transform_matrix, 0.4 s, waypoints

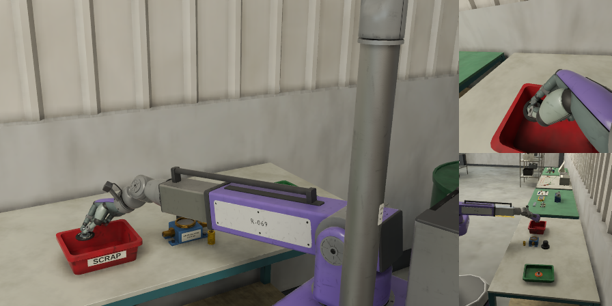R 828 128 102, 22 64 -73, 95 -32 0, 0, tips 16 41 121, 16 63 122, 7 33 70, -8 29 64, -17 31 56. Camera -368 817 759, 65 -70 -31, -73 -68 1
matrix: 0.237 0.947 0.217 0.828 0.695 -0.322 0.643 0.128 0.679 -0.001 -0.734 0.102; gripper: 0.000; thumb: 0.016 0.041 0.121; index: 0.016 0.063 0.122; middle: 0.007 0.033 0.070; ring: -0.008 0.029 0.064; little: -0.017 0.031 0.056

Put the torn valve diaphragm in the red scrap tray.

matrix: 0.237 0.947 0.217 0.832 0.695 -0.322 0.643 0.124 0.679 -0.001 -0.734 0.077; thumb: 0.017 0.054 0.116; index: 0.018 0.050 0.119; middle: 0.007 0.032 0.071; ring: -0.008 0.029 0.063; little: -0.016 0.031 0.057
